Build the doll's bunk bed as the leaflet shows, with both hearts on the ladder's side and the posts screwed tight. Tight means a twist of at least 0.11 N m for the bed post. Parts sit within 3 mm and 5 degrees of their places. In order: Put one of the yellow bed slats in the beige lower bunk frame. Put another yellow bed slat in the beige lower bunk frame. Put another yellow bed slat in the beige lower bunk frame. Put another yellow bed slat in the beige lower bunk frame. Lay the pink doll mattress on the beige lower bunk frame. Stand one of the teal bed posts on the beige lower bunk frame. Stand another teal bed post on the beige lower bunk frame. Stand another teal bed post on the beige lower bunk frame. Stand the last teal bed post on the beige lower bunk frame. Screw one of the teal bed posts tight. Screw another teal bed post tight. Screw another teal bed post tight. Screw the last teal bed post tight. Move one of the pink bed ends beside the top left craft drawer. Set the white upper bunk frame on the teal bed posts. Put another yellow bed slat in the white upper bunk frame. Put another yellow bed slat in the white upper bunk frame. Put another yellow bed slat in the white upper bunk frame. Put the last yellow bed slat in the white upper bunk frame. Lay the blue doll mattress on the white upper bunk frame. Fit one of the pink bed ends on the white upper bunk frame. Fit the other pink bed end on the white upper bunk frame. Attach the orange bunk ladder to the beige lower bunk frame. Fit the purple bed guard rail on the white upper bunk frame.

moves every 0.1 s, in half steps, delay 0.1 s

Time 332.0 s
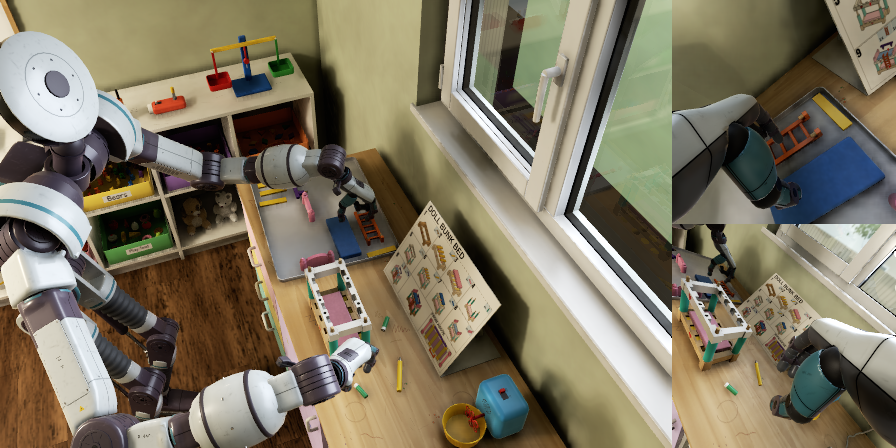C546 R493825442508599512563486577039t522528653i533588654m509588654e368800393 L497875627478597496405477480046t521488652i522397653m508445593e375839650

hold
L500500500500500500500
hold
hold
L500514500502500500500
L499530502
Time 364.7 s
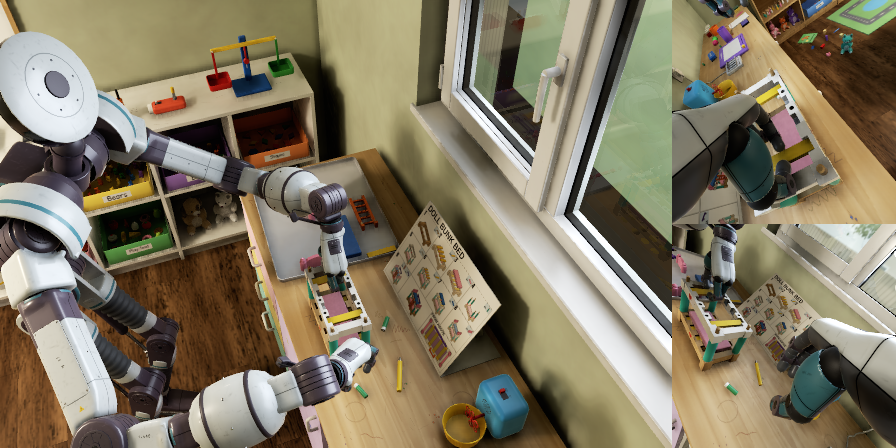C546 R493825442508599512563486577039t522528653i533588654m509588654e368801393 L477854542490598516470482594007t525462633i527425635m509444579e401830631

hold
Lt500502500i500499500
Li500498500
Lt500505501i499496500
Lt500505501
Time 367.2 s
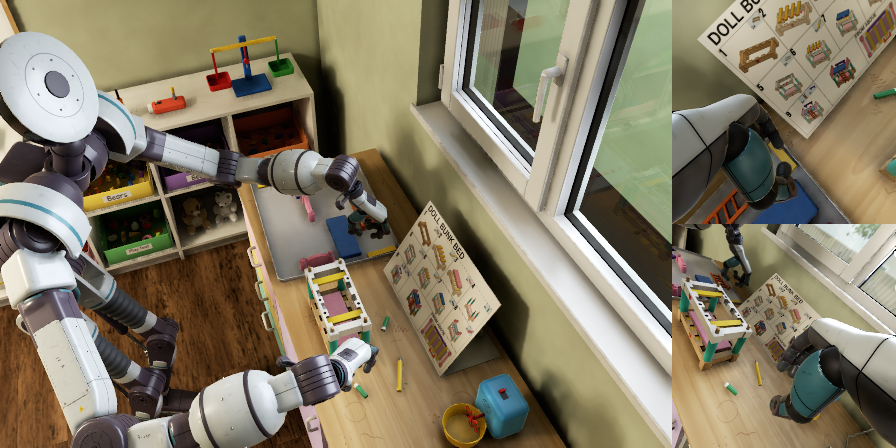C546 R493825442508599512563486577039t522528653i533588654m509588654e368800393 L505863592478597499403478498012t525465633i526419636m509446593e393831642

L521582536504474499500
L514566523501482498500
L508546515501490498500
L504524507
hold
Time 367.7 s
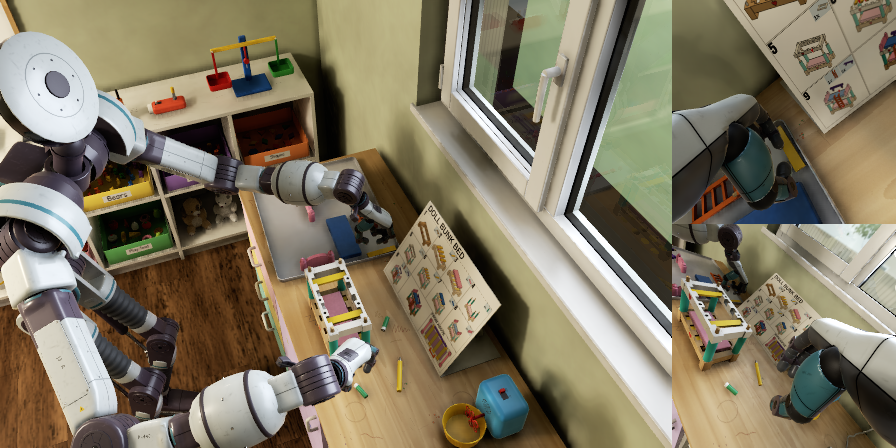C546 R493825442508599512563486577039t522528653i533588654m509588654e368801393 L509879600478597496405477480012t525465633i526419636m509446593e391835639

hold
hold
L500500498500498500500
hold
L500500500500500500500
Lt500503500i500496500
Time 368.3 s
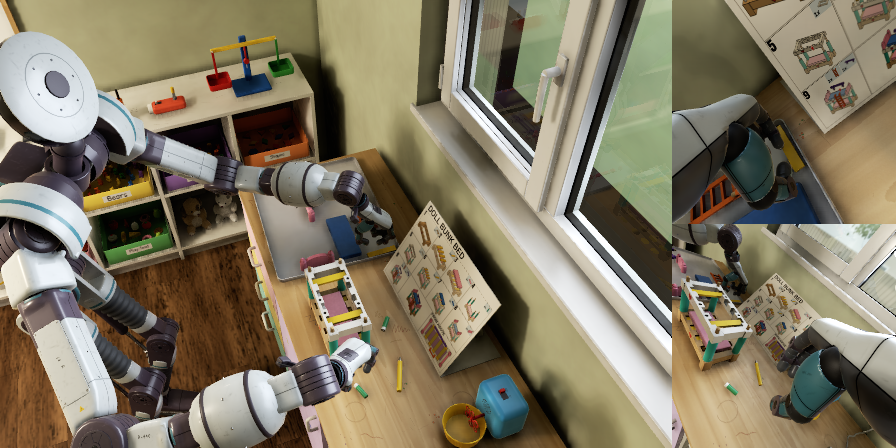C546 R493825442508599512563486577039t522528653i533588654m509588654e368801393 L510879599478597496405478479012t525465633i526419636m509446593e391835638

L500502500t500507500i499493500
Lt500510502i499490500
L500502500t499511504i498489503
Lt497509506i498491506
L500502500
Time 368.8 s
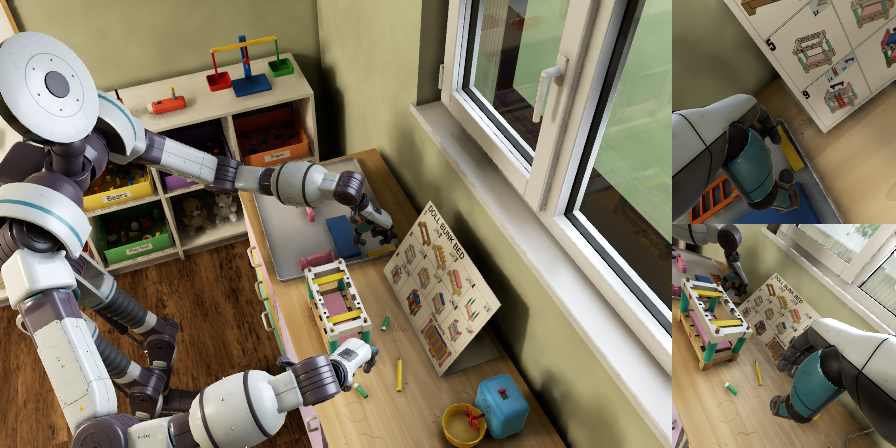C546 R493825442508599512563486577039t522528653i533588654m509588654e368801393 L510880600478597496405478480029t524476636i524407637m509446593e391835638

hold
Lt499501501
hold
L500502500t501500500
L498508500
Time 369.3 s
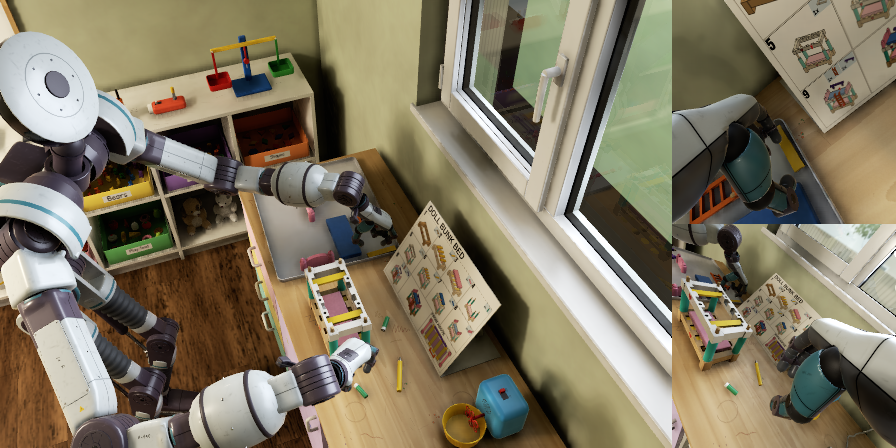C546 R493825442508599512563486577039t522528653i533588654m509588654e368801393 L510880599478597496405478480035t521480640i523404642m509446593e391835638

L496516501
L494524501
L494530501
L496530501501500498500
L498524500
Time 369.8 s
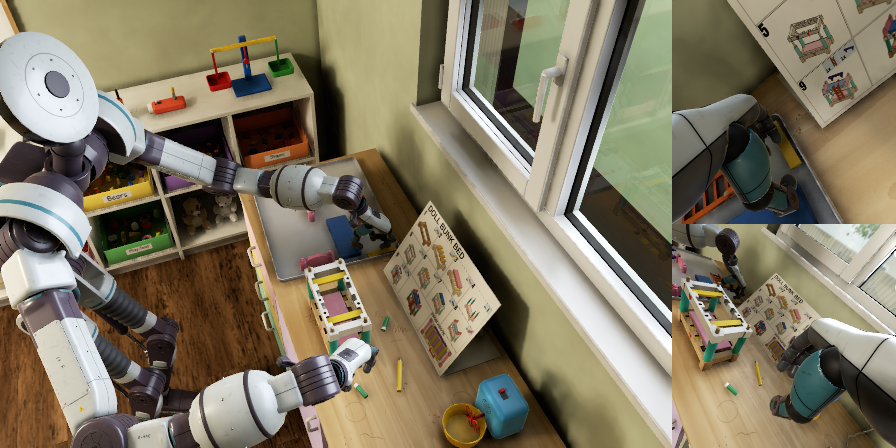C546 R493825442508599512563486577039t522528653i533588654m509588654e368801393 L509885600478597496405478480034t523480640i523404642m509446593e389836638

L500514500
L500508500
L497506505
L493506514
L490506525
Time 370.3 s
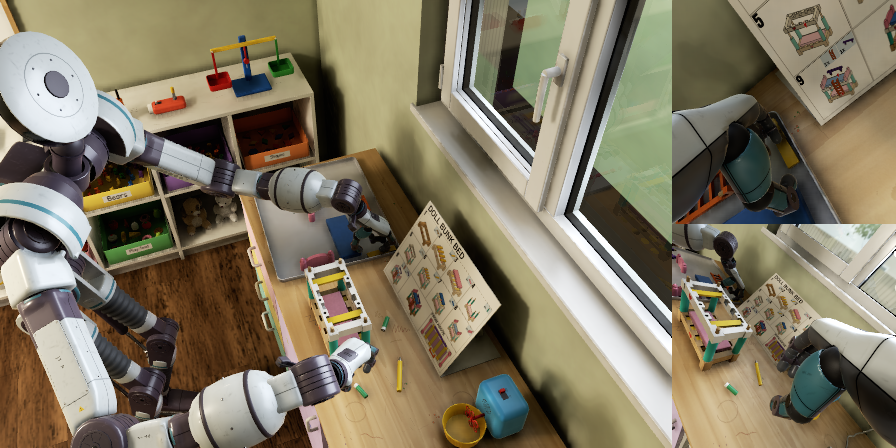C546 R492825442508599512563486577039t522528653i533588654m509588654e368800393 L508887600480598497404479480034t523480640i523405641m509446593e388837638

L487504532i499498501
L484504535
L484504535
L486502534i499497501
L488496528
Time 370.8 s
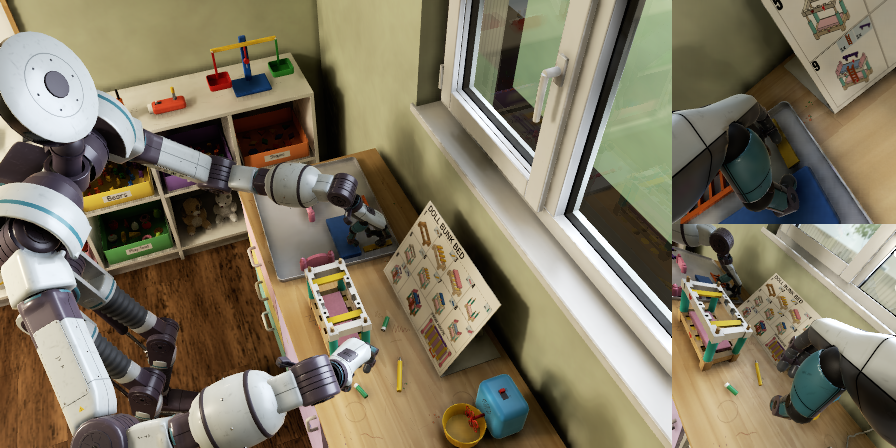C546 R492825442508599512563485577039t522528653i533588654m509588654e368801393 L505887608480598497404480480034t523480640i523405641m509446593e384837643

L493490520500508500500
L499484513501520496500
L505484505500534492500i500501499
L510490500499546488500
L512494499499556486500
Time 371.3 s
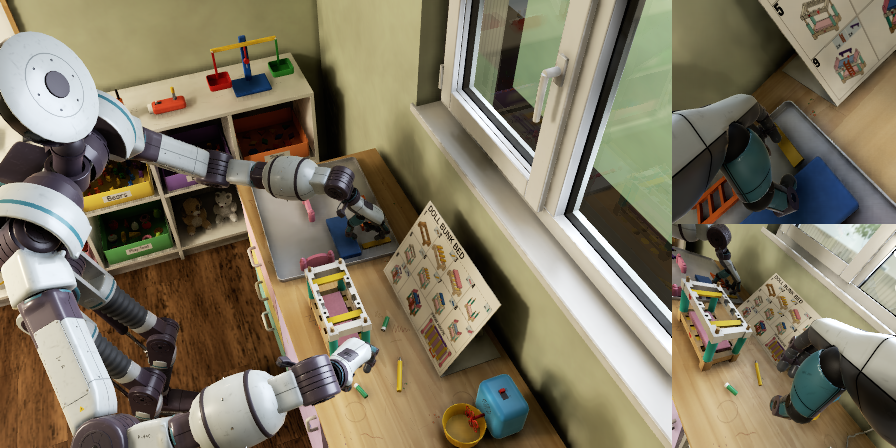C546 R493825442508599512563486577039t522528653i533588654m509588654e368801393 L505884611483599501402483496035t523480640i523403642m509446593e381836648

L514496499498562484500i500501500
L515498501496564483500
L513502501492562483500
L513502503490562484500
L515502503488564486500
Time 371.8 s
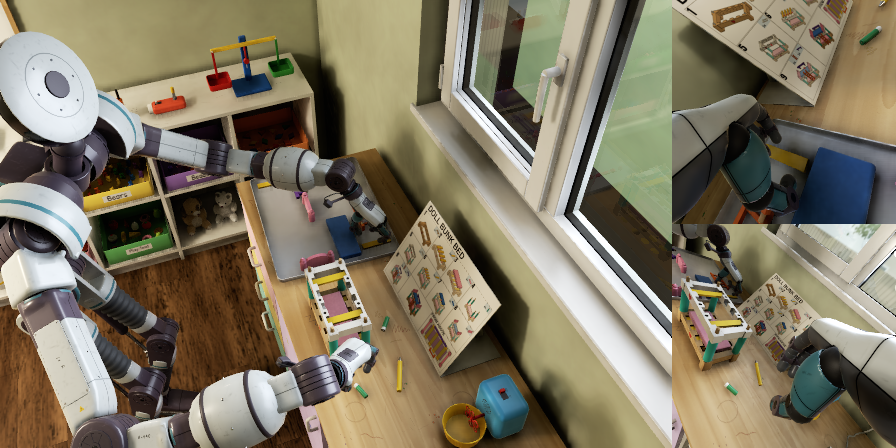C546 R493825442508599512563486577039t522528653i533588654m509588654e368801393 L509884611498600504412496547034t523480640i523404641m509446593e381831656

L515504503487564487500
L517504502485564489500
L515508503486560491500
L517504502486556493500
L513506501488546495500
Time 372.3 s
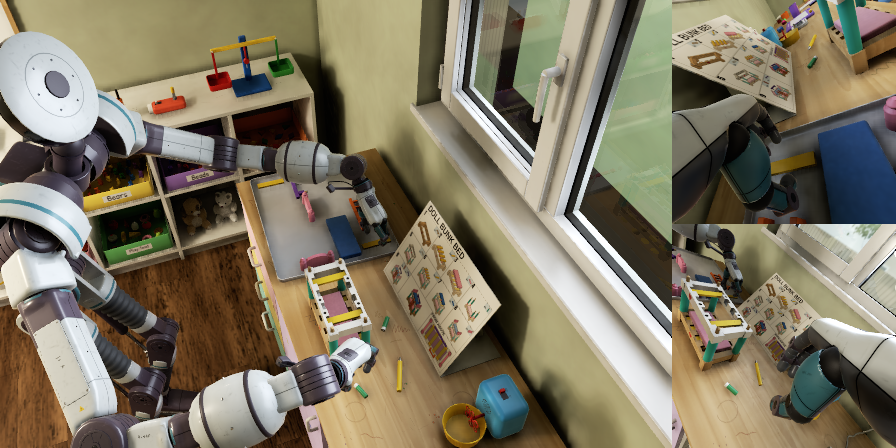C546 R493825442508599512563486577039t522528653i533588654m509588654e368801393 L513885612507599492448511585034t523480640i523404641m509446593e388826655

L510502500491534496500
L504500501496520499500
hold
hold
hold
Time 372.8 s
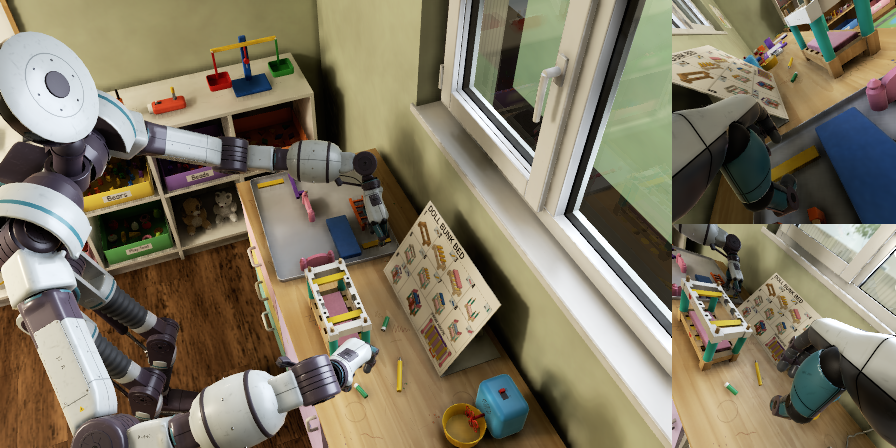C546 R493825442508599512563486577039t522528653i533588654m509588654e368800393 L514885612507599485468516593034t523480640i523404641m509446593e397823649

hold
L502502500t501499497i501502497
Lt502495494i502505494
L500502500t502492494i502508494
Lt501490496i502509497
L500502500t500491498i501509499
L500502500t500494500i501505500
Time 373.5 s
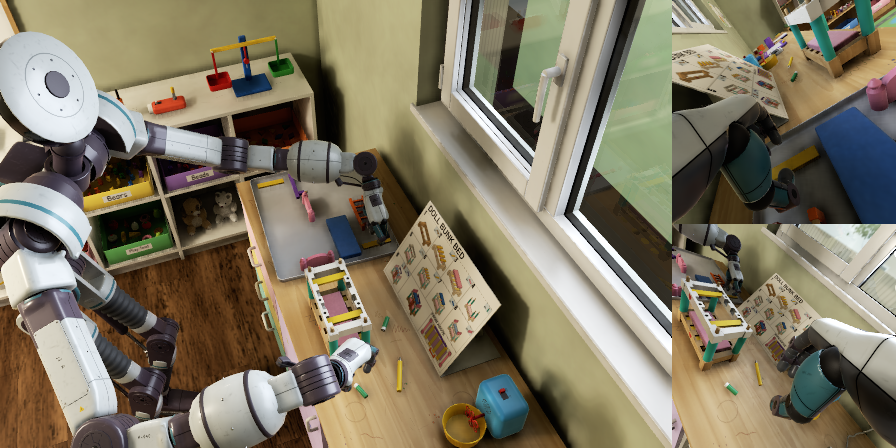C546 R493825442508599512563486577039t522528653i533588654m509588654e368801393 L514886611506599485467516593023t524472634i525412635m509446593e397823649

Lt500502502i500501500
L500504500t500504500i500504499m500500499
L502512500498500500500t500503499i500501500m500500501
L502524500t500497499m500500501
L502530500t500498499i500500501m500500501
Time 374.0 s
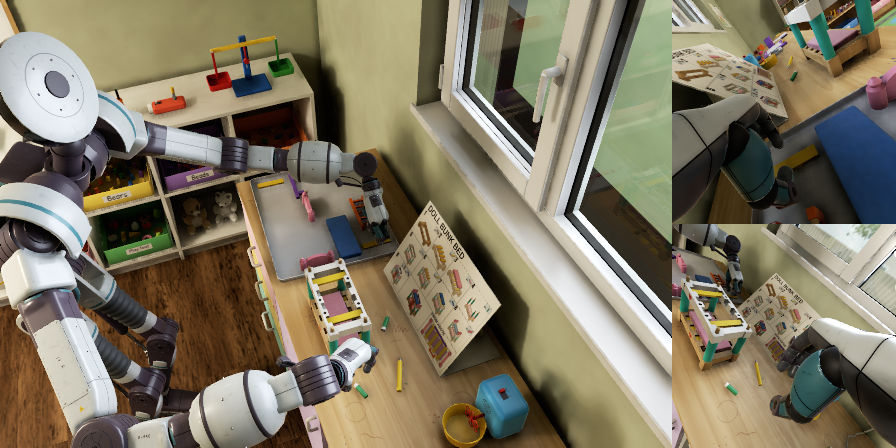C546 R493825442508599512563486577039t522528653i533588654m509588654e368801393 L514887611506599485467516593018t524471633i526419635m509446592e397823648

L501528498t500496499i500503499m500500497
L502520500t500499500i500499500m500500499
L502512500i500500499
Lt500499500i500498501
Lm500500501
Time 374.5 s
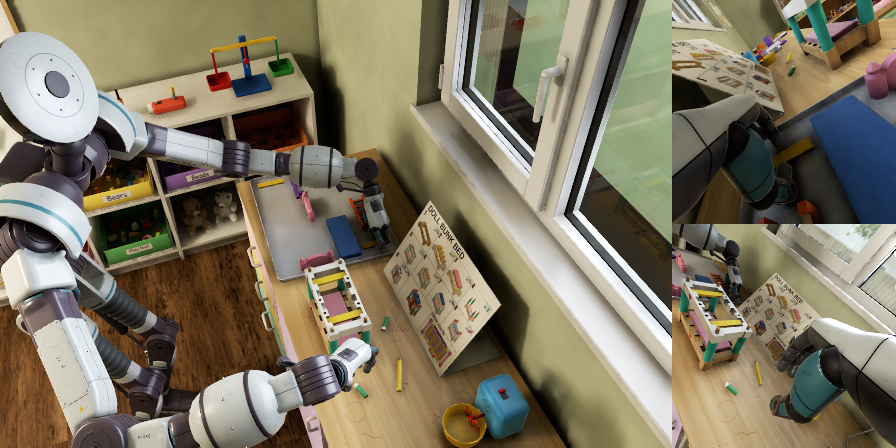C546 R493825442508599512563486577039t522528653i533588654m509588654e368800393 L515892611506599484467517593014t525466632i526419635m509446592e399824645

Lt499499501
hold
Lt499500502
Lt499498501i500504500
Lt500496501i500505500
Li500505500
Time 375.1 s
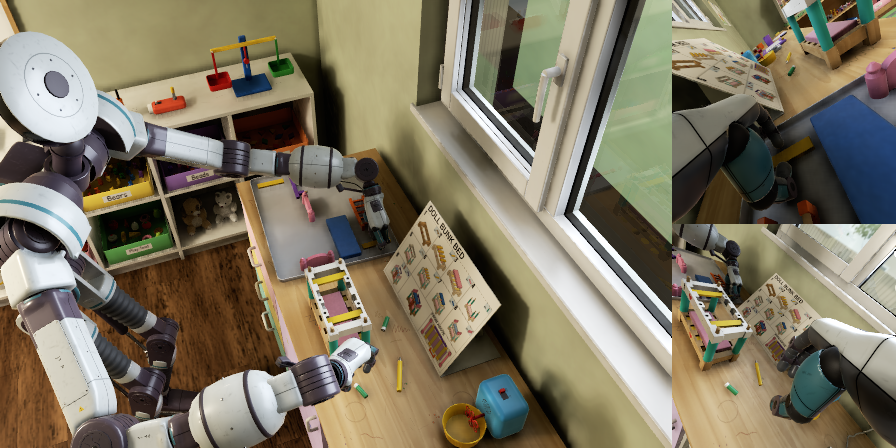C546 R492825442508599512563486577039t522528653i533588654m509588654e368801393 L515892611506599485467517593012t524465633i526419636m509446593e399823645

Li501505500
Li501505500
Lt500502501i500502500
Lt500501499i500502498m500500499
Lt501498498i501504497m500500496
Lt501496498i501505497
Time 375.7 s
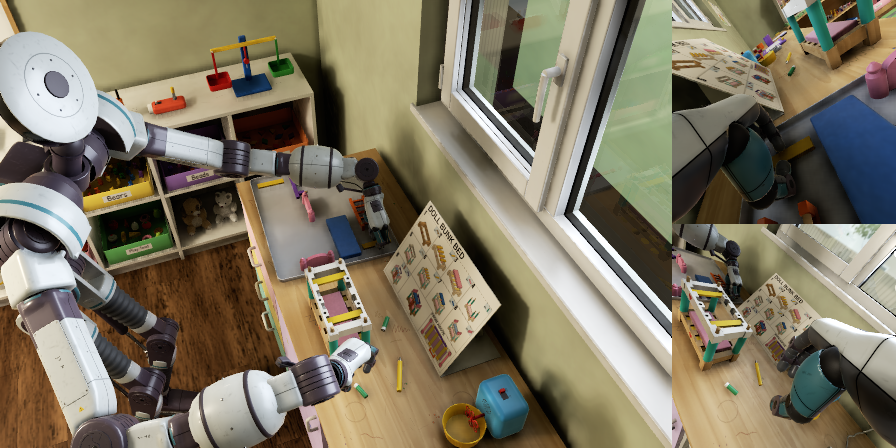C546 R492825442508599512563486577039t522528653i533588654m509588654e368801393 L515892611506599485467517593006t524462633i526425636m509446593e399824645

Lm500500496
L498494499t501494499i501507498m500500496
L497478497t501495499m500500496
L495456489t501494498m500500496
L492440475t501493498m500500496
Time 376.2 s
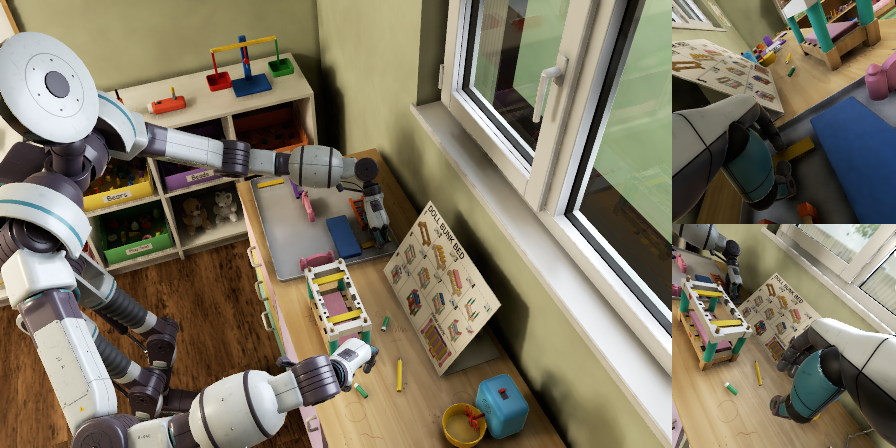C546 R493825442508599512563486577039t522528653i533588654m509588654e368801393 L515891611506599484467517593006t524462633i527426636m509446586e398824646

L483432455
L478428433t501492498i501507497m500500496
L474424420
L473424416e493498512
L473422414499502502500m500499498
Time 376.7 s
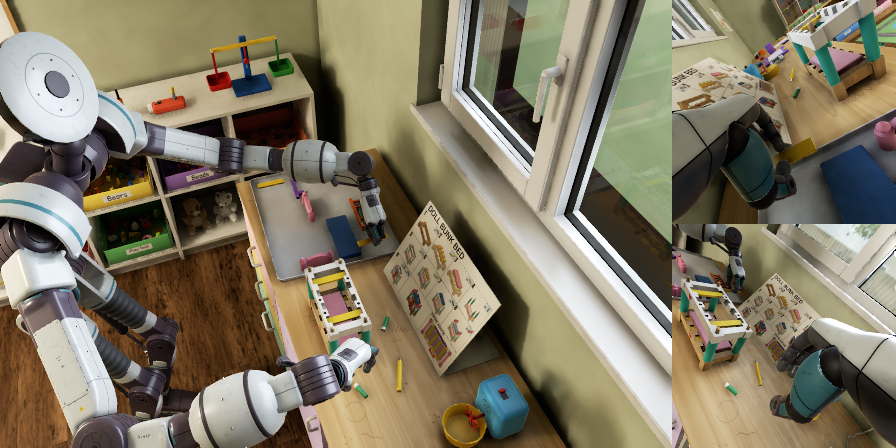C546 R493825442508599512563486577039t522528653i533588654m509588654e368801393 L511874598506599485467516593006t525462634i527426636m509446580e394824651

L473422414
L472422412
L472424412
L472426412
L470432411498502500500
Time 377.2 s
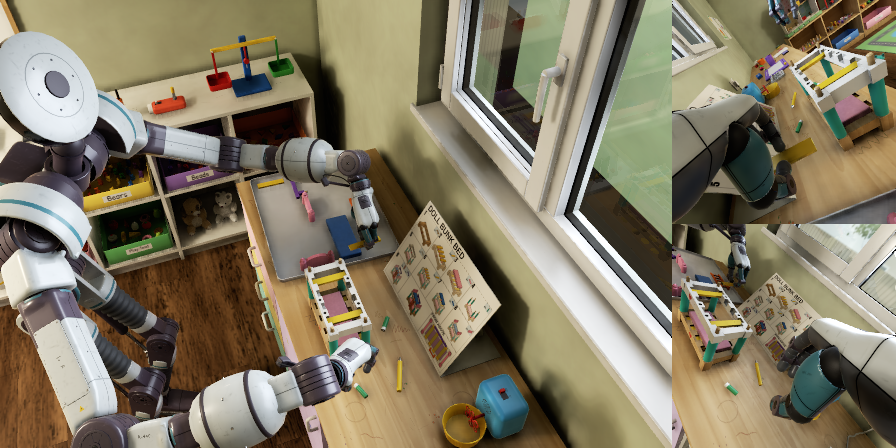C546 R493825442508599512563486577039t522528653i533588654m509588654e368801393 L504855577506599485468516593006t525462634i527426636m509445578e395823651

L469444407
L468462403
L466484395
L465502391
L462512388
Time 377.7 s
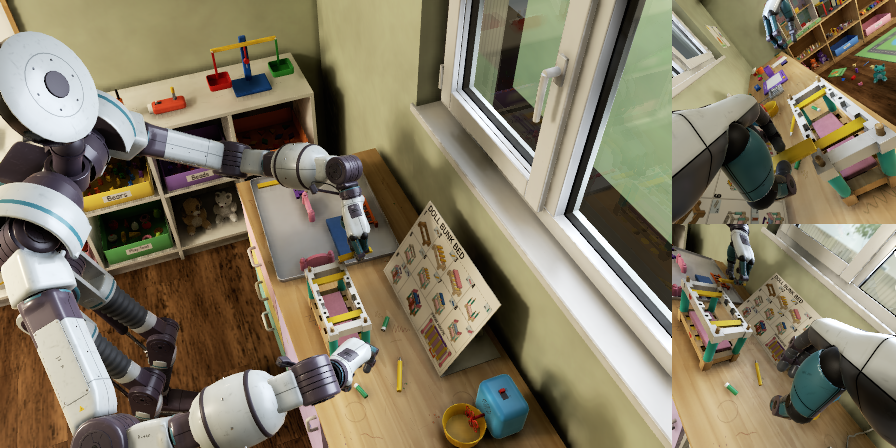C546 R493825442508599512563486577039t522528653i533588654m509588654e368800393 L497843553505599485468516593006t525462634i527426636m509445578e399824644

L460516388
L462518394500502500500
L467518405
L474516428
L482514453498500500500
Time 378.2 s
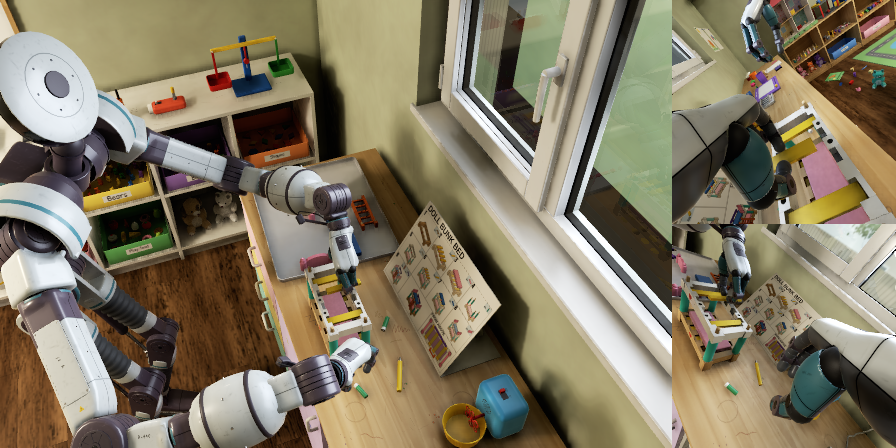C546 R493825442508599512563486577039t522528653i533588654m509588654e368800393 L488847526505599485469516594006t525462634i527426636m509445578e401830630

L492508475
hold
L500500498
hold
hold
L500502500510500506500
